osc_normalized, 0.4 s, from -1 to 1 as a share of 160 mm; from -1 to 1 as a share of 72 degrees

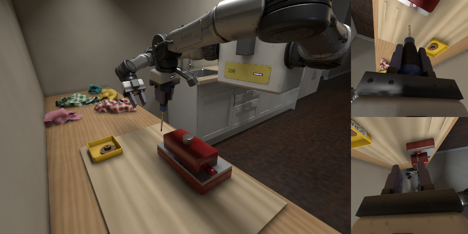R 451 -269 175, 2 66 -75, -100 3 0, 34. L 435 -86 240, -1 -25 -97, 98 19 -6, 29. Base. Camera 761 436 427, -53 -75 -40, -80 59 -3

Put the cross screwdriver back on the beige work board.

[0.000, 0.000, 0.000, 0.000, 0.000, 0.000, 0.29, 0.066, -0.184, -0.228, -0.207, 0.245, 0.519, 0.99, 0.000, 0.000, 0.000]
